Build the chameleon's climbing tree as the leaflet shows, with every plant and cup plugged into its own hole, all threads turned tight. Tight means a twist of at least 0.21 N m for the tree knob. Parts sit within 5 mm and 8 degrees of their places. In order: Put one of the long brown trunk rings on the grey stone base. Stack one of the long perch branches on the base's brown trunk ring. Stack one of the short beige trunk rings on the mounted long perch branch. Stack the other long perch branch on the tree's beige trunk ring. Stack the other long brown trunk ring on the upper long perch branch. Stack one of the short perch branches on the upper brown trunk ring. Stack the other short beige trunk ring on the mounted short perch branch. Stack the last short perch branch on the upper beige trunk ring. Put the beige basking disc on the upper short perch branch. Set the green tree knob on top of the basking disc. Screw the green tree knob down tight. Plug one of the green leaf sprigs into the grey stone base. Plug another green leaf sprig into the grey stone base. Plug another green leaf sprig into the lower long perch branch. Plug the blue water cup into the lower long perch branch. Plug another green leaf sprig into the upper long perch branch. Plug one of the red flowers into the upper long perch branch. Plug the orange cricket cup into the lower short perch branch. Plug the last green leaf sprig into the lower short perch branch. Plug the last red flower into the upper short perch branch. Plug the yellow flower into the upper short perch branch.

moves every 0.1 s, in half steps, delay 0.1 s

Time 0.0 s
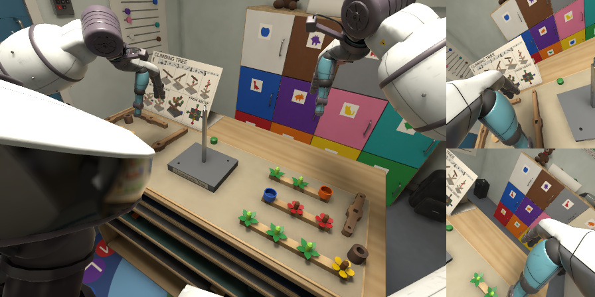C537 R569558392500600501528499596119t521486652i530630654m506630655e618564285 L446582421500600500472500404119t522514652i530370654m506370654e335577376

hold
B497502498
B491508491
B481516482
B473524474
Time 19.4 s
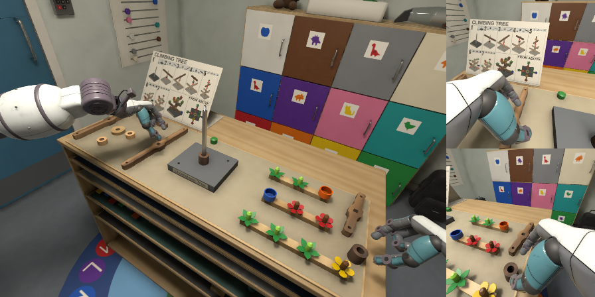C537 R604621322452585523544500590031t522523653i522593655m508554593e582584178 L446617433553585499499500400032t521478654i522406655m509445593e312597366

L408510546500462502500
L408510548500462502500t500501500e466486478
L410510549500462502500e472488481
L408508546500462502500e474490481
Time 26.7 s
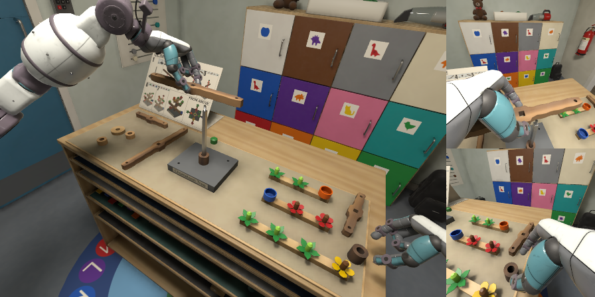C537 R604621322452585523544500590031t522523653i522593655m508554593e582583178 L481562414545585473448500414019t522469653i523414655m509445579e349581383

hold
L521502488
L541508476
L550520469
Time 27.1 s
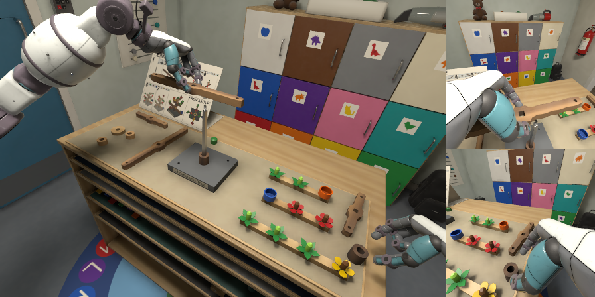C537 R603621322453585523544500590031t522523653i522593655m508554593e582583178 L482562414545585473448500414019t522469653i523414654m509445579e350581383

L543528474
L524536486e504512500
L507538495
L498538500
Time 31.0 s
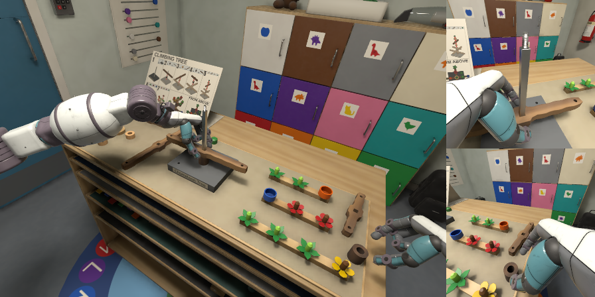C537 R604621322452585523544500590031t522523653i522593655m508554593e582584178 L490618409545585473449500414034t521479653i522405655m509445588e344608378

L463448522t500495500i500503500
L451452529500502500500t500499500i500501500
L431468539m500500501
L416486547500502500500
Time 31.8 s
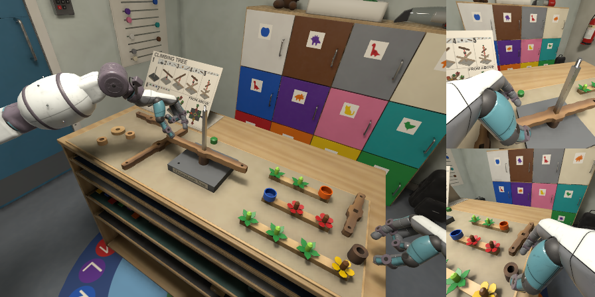C537 R604621322452585523544500590031t522523653i522593655m508554593e582583178 L465607423545585472447500415031t522477653i522406655m508446593e326600373

L408512552500502500500e448496474
L408516552500502500500e454498475
L408520552500504500500e455498473
L408524552
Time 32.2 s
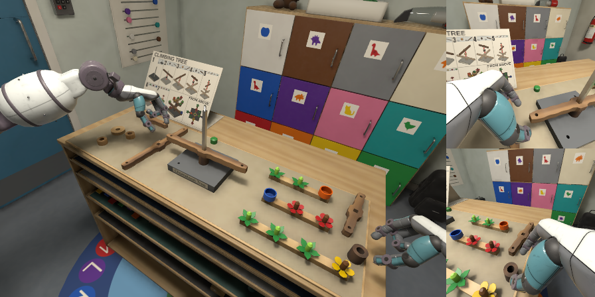C537 R604621322452585523544500590031t522523653i522593655m508554593e582584178 L445609434544585471445500416031t522477653i522406655m508446593e315599368

L410528551500502500500
L412532549500504500500
L412534549
L412536549500502502500e479498486
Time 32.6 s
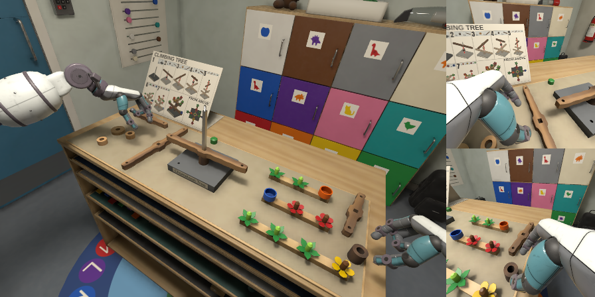C537 R604621322452585523544500590031t522523653i522593655m508554593e582583178 L426615444544585470443501418031t522477653i522406655m508446593e307599363

L416534547500502502500e483498488
L425530542500502500500e490498495
L442524532e494504495
L461514522e498500500
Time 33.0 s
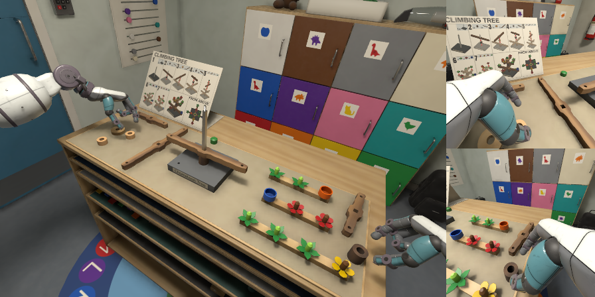C537 R604621322452585523544500590031t522523653i522593655m508554593e582584178 L409622454543585469441500419031t522477653i522406655m508446593e304600360

L483508510e500502500
L496502502500500502500
hold
hold
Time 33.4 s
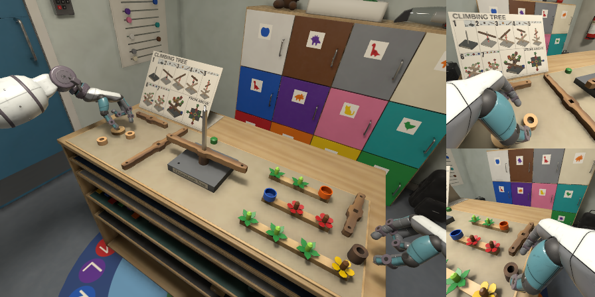C537 R604621322452585523544500590031t522523653i522593655m508554593e582583178 L404624457543585469441500419031t522477653i522406655m508446593e303600360

L511518495
L519532488
L522538486
L517532488t500499500i500502500
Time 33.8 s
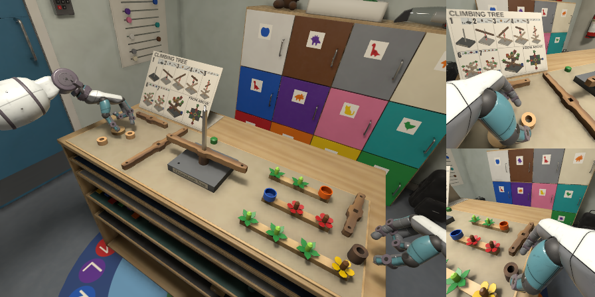C537 R604621322452585523544500590031t522523653i522593655m508554593e582583178 L406627455543585469441500419031t522477653i522406655m508446593e303601360

L515528488t500495500i500505500
L511526489
L507514495i501505500
Lt500496500i501505500
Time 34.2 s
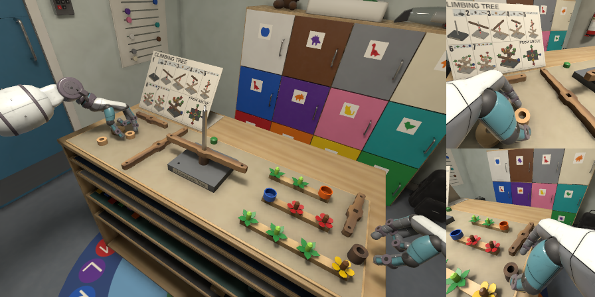C537 R604621322452585523544500590031t522523653i522593655m508554593e582583178 L409633453543585469441500419026t522474653i522410655m508446593e303603359

Lt500496500i501505500
L500500500t500496500i500505500
Lt500496500i500505500
Lt499500500i499500500
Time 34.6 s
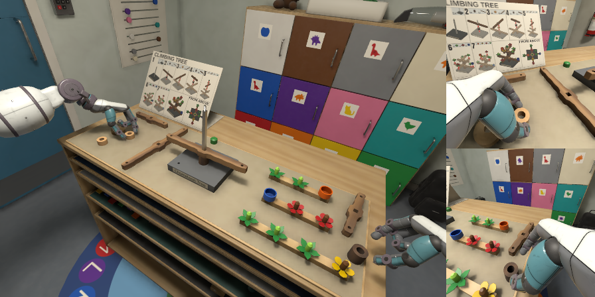C537 R604621322452585523544500590031t522523653i522593655m508554593e582583178 L409634453543585469441500419019t522470653i523415655m508446593e303603359

Lt500497499i500503499m500500499
Lt500493498i501507498m500500496
Lt500491498i501509498
Lm500500496
Lt500491498i501509498m500500496
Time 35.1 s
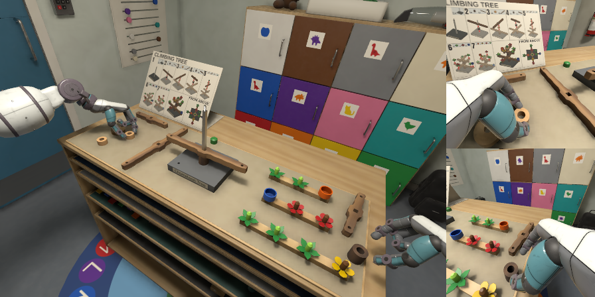C537 R604621322452585523544500590031t522523653i522593655m508554593e582583178 L409634453543585469441500419017t521468653i523417654m508445589e303603359

Lm500500496
Lt501491498m500500496
Lm500500496
L500496500
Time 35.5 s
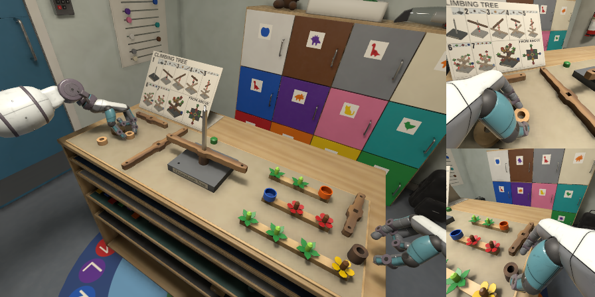C537 R604621322452585523544500590031t522523653i522593655m508554593e582583178 L409634453543585469441500419017t521468653i523417654m509445585e303603359

L500476500m500500496
L502452498
L517428492m500499497e505474511
L534416482
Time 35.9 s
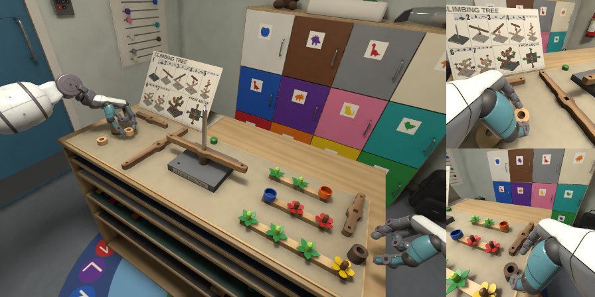C537 R604621322452585523544500590031t522523653i522593655m508554593e582583178 L410627453543585469441500419017t521468653i523417654m509445580e303602359

L553418472
L568428463500498500500
L579434458
L579436456500498500500
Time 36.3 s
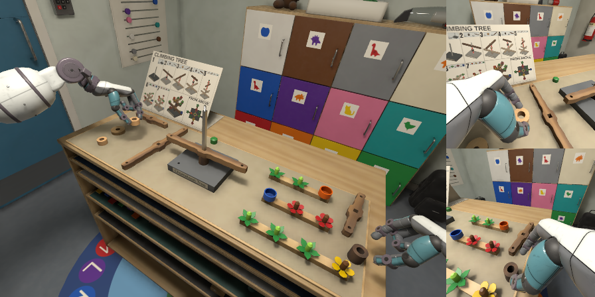C537 R604621322452585523544500590031t522523653i522593655m508554593e582584178 L421611446543585469442500419017t521468653i523417654m509444579e306598362

L579436456500498500500e532484524
L577436458500498498500e534484524
L577436458500498498500e539482526
L577436458498496500500
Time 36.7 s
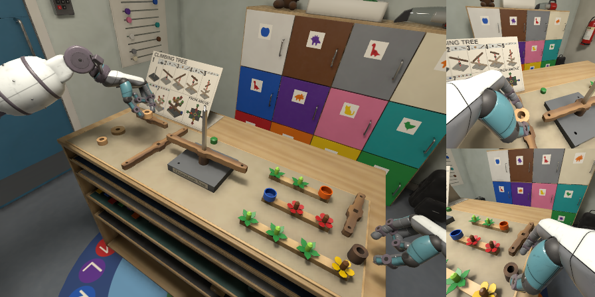C537 R604621322452585523544500590031t522523653i522593655m508554593e582583178 L438598437544585470443500418017t521468653i523417654m509444579e313595367

L579436458
L579436458500498500500
L579436456
L577436456500498500500e557472528
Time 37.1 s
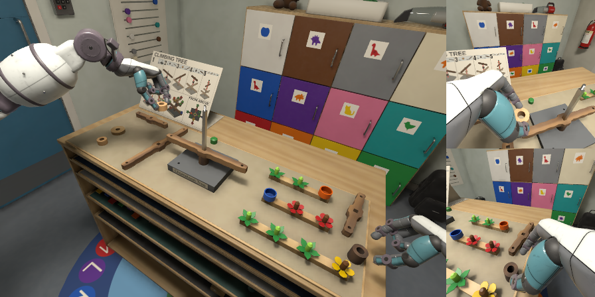C537 R604621322452585523544500590031t522523653i522593655m508554593e582583178 L454584429544585471445500417017t521468653i523417654m509444579e323592373

L577438456500498500500e557468526
L577436458500496498500
L575438460
L570442463502498500500
